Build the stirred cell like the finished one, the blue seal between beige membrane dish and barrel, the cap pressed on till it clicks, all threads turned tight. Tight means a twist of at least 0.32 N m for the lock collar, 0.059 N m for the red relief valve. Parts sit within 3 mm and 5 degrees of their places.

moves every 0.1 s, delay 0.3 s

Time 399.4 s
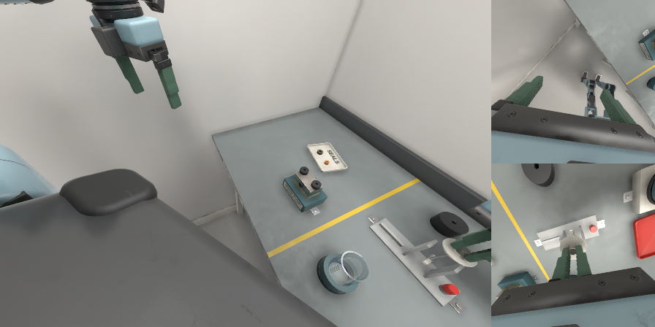C549 R604582266500600500531500405012e626544194 L452542332501600500584499447110e383501300

R472477497500495500500e497475508
R458485495500492500500e496481512
R448491494500489500500e495485517
R444494494499488501500
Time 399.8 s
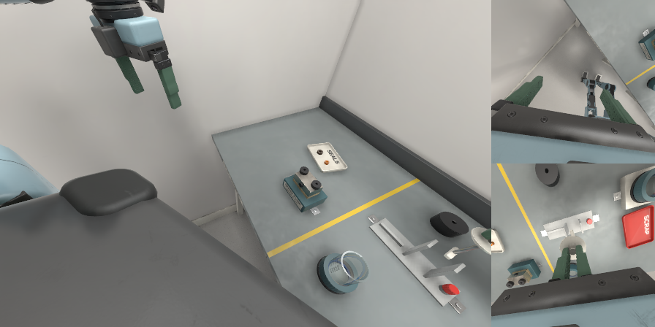C549 R598568266500600500535500406012e625534197 L451542332501600500584499447110e383501300

R444496494499489501500
R445497494500489501500
R447498494500489501500
R454501495500492500500
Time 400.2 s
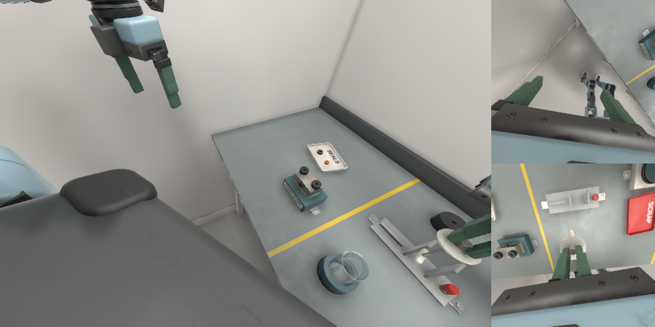C549 R574565264500600500550500414012e622528207 L451542332501600500584499446110e383501300

R464504496500494500500
R478506498500496501500
R489507499
R496505499
